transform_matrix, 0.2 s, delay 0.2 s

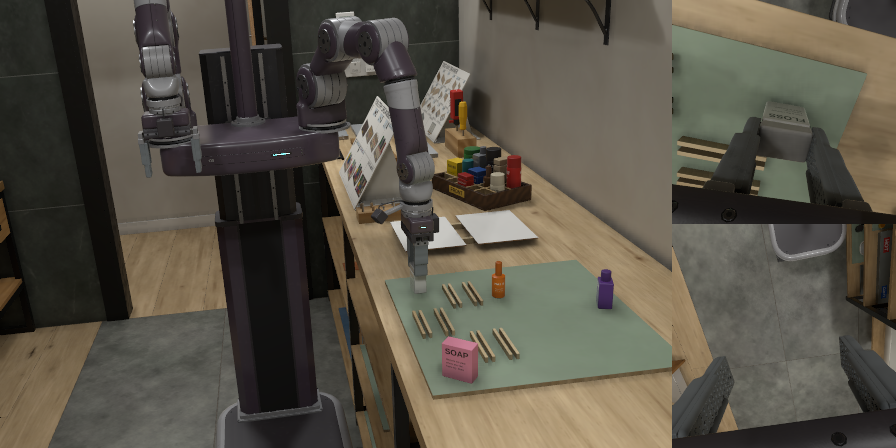R 307 -166 316, 0 0 -100, 0 100 0, 94. L 405 337 68, 0 -1 -100, -100 -2 0, 41. Base. Camera 1823 11 705, -93 10 -34, 13 99 -7
right matrix: -1.000 0.000 -0.002 0.307 0.000 1.000 -0.001 -0.166 0.002 -0.001 -1.000 0.316; gripper: 0.094
left matrix: 0.025 -1.000 -0.005 0.405 -1.000 -0.025 -0.006 0.337 0.006 0.005 -1.000 0.068; gripper: 0.041
base: 0.000 0.000 0.000

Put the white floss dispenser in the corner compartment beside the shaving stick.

left matrix: 0.033 -0.999 -0.006 0.390 -0.999 -0.033 -0.007 0.359 0.007 0.006 -1.000 0.110; gripper: 0.035
